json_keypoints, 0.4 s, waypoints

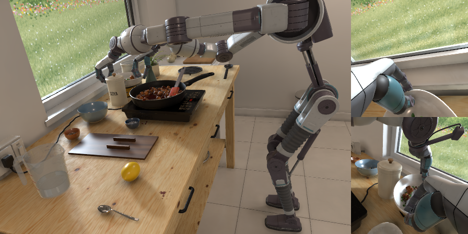R 863 51 987, -5 35 -94, 92 38 9, 5, tips 21 49 153, 30 69 154, 5 80 154. L 1071 114 988, 10 -23 -97, -92 -38 -1, 0, tips 22 -51 152, 29 -72 154, 6 -70 154. Base. Camera 122 1514 1461, 32 -84 -43, -95 -31 -10
{"right": {"points": [870.0, 9.3, 1099.1, 851.9, 46.2, 985.7, 874.8, 55.7, 987.9], "thumb": [21.1, 49.3, 152.6], "index": [30.2, 69.1, 153.8], "middle": [4.6, 79.9, 153.8]}, "left": {"points": [1058.4, 142.5, 1103.8, 1061.7, 110.5, 987.7, 1080.2, 118.2, 987.8], "thumb": [21.7, -50.9, 152.3], "index": [29.2, -72.2, 154.0], "middle": [6.1, -70.2, 154.0]}, "base": [0.0, 0.0, 0.000]}

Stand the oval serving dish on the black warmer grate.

{"right": {"points": [870.1, 8.7, 1098.2, 853.6, 46.2, 985.0, 872.0, 53.8, 986.5], "thumb": [28.3, 74.3, 142.4], "index": [30.0, 55.0, 148.4], "middle": [4.7, 72.6, 151.4]}, "left": {"thumb": [24.4, -73.0, 143.3], "index": [28.9, -56.3, 147.5], "middle": [6.4, -61.1, 149.6]}, "base": [0.0, 0.1, 0.000]}
